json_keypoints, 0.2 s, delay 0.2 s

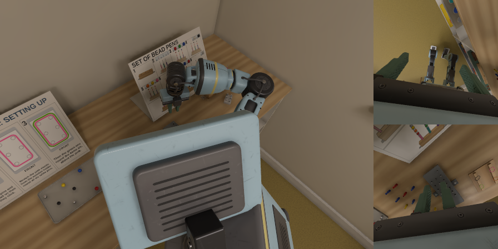R 238 -550 918, 0 -1 -100, -93 -38 0, 21. L 340 135 1044, 0 0 -100, 0 -100 0, 110. Base. Camera 216 66 1741, -4 -55 -83, -100 -5 8
{"right": {"points": [237.2, -549.4, 1037.7, 256.9, -542.2, 917.7, 218.5, -557.8, 917.6]}, "left": {"points": [339.6, 135.4, 1164.2, 339.5, 70.3, 1044.2, 339.5, 200.3, 1044.2]}, "base": [0.0, 0.0, 0.000]}

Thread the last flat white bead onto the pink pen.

{"right": {"points": [301.5, -472.3, 1017.1, 319.5, -461.9, 897.1, 284.0, -483.3, 897.1]}, "left": {"points": [339.6, 135.5, 1164.3, 339.5, 70.4, 1044.4, 339.5, 200.4, 1044.2]}}
